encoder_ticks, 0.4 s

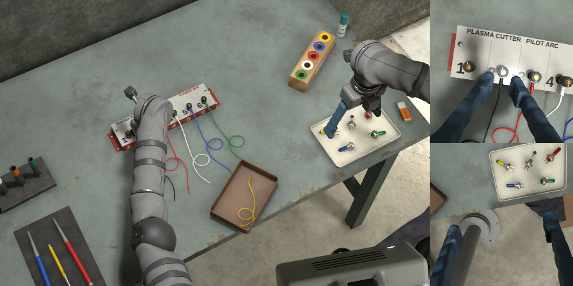R joints 91 68 -81 110 137 -124 86, 470 -370 234, 0 0 -100, 0 -100 0, 124. L joints 68 -1 -51 35 61 -88 56, 777 73 47, 35 1 -94, 2 -100 0, 25. Camera -113 305 1624, 43 -21 -88, -45 -89 0
3085,2818,1131,3299,3610,637,3026,124,2816,2032,1465,2447,2744,1052,2689,25

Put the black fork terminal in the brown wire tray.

3085,2818,1132,3298,3610,637,3025,124,2816,2030,1464,2442,2744,1054,2686,0
